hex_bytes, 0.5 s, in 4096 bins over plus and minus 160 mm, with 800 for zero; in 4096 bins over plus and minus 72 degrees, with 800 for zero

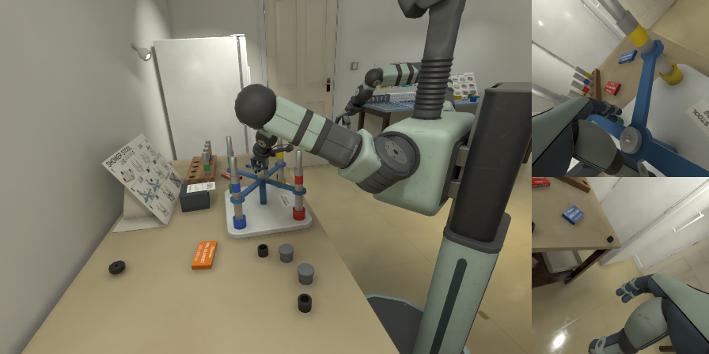R 346 299 1195, 1 100 -1, -48 1 88, 64, tips 12 0 105, 20 77 105, 5 77 106, -9 34 55. L -35 376 898, -1 100 4, 38 4 -93, 81, tips 13 10 103, 19 -87 105, 5 -85 105, -9 -34 56. Base. Camera 521, -2 40 92, 100 5 0

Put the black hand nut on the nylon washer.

80080080080080080032880080080080080080080080080080080080067776F70D8188207742E77FC75F80C7FE87F80B80287C801800800800800800800
